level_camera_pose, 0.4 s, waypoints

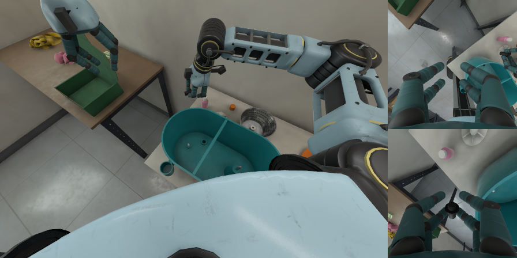R -1 391 387, -21 96 17, 26 22 -94, 24, tips 19 -20 131, 19 20 131, -19 13 132, -19 -15 133. L -239 219 318, 0 100 0, 96 0 29, 28, tips 19 22 131, 19 -22 131, -19 -22 131, -19 22 131. Base. Camera 612, 0 88 48, 100 0 0
R500598347479596517526522406024t500500500i500500500m500500500r500500500 L440555329500600500596500529028t500500500i500500500m500500500r500500500 B500500500

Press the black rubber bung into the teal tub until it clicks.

R508614354488599509499509400024m500482491r500520492 Li500501500m500501500
